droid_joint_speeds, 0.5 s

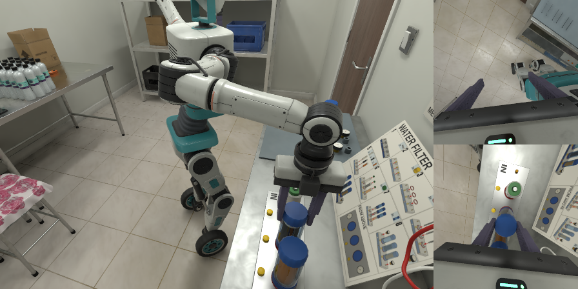R joints 73 135 -84 90 -78 84 -102, 46 -698 166, -1 1 -100, 84 -54 -1, 57. L joints 22 126 22 128 -35 99 -138, 222 298 377, 0 0 -100, 0 -100 0, 128. Torso joints 386. Base. Camera -235 -951 633, 27 76 -59, 93 -36 -3

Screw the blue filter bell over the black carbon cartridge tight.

[-0.13, 0.01, -0.01, 0.00, 0.09, -0.10, 1.98, 0.64, 0.00, 0.00, 0.00, 0.00, 0.00, 0.00, 0.00, 0.00, 0.002, 0.000, 0.000, 0.000]
